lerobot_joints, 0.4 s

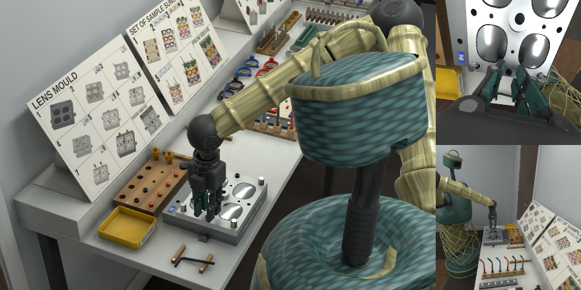R joints 123 27 54 119 -72 -60 138, 619 -28 87, 0 0 -100, -87 -50 0, 24. Torso joints 585. Base. Camera -404 477 1115, 72 -37 -59, -47 -88 -1
{"j1.pos": 122.8, "j2.pos": 27.2, "j3.pos": 53.6, "j4.pos": 119.4, "j5.pos": -72.5, "j6.pos": -60.0, "j7.pos": 138.3, "grip.pos": 22, "t1.pos": 585.2, "forward.pos": 0.0, "left.pos": 0.0, "turn_left.pos": 0.0}

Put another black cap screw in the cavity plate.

{"j1.pos": 122.1, "j2.pos": 27.4, "j3.pos": 55.1, "j4.pos": 118.4, "j5.pos": -72.6, "j6.pos": -61.7, "j7.pos": 131.1, "grip.pos": 22, "t1.pos": 585.2, "forward.pos": 0.0, "left.pos": 0.0, "turn_left.pos": 0.0}
